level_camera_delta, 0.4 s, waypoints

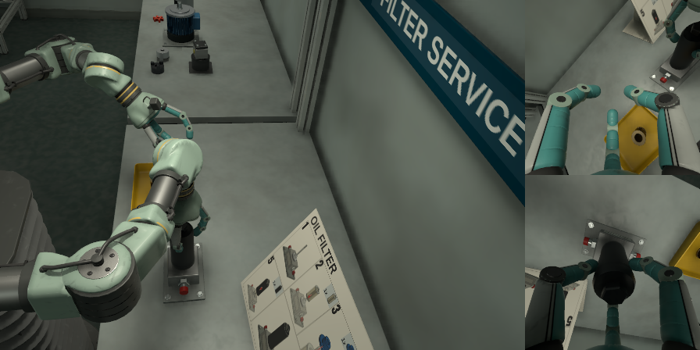R -112 780 605, -1 100 0, 6 0 100, 51, tips 0 -32 146, 30 17 146, -28 17 146. L -144 680 821, 72 67 -17, -23 0 -97, 40, tips 0 28 147, 25 -14 147, -24 -14 146. Base. Camera 931, 7 68 73, 100 -10 0

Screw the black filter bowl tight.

R499499500499589500485t500520492i472484488m526485488 L500500500500500500501t500500500i501500500m500500500 B500500500
